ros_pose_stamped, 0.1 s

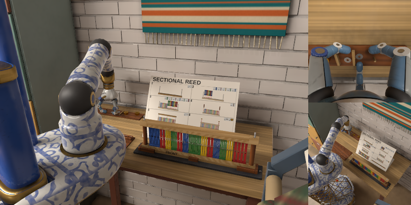R 496 411 13, -2 -1 -100, 17 99 -2, 47, tips 0 -31 133, 27 16 132, -27 16 133. Base. Camera -354 -722 664, 67 63 -39, 67 -74 -3
pose: {position: {x: 0.4957, y: 0.4109, z: 0.0129}, orientation: {x: -0.086, y: -0.996, z: 0.007, w: 0.011}}
gripper: {position: 0.0471}
thumb: {thumb_x: 0.0000, thumb_y: -0.0313, thumb_z: 0.1325}
index: {index_x: 0.0275, index_y: 0.0157, index_z: 0.1324}
middle: {middle_x: -0.0274, middle_y: 0.0157, middle_z: 0.1327}
base: {forward: 0.0000, left: 0.0000, turn_left: 0.000}

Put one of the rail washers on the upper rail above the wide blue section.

pose: {position: {x: 0.4939, y: 0.4104, z: 0.0076}, orientation: {x: -0.086, y: -0.996, z: 0.007, w: 0.010}}
gripper: {position: 0.0473}
thumb: {thumb_x: 0.0000, thumb_y: -0.0314, thumb_z: 0.1324}
index: {index_x: 0.0276, index_y: 0.0157, index_z: 0.1323}
middle: {middle_x: -0.0275, middle_y: 0.0158, middle_z: 0.1326}
base: {forward: 0.0000, left: 0.0001, turn_left: 0.000}
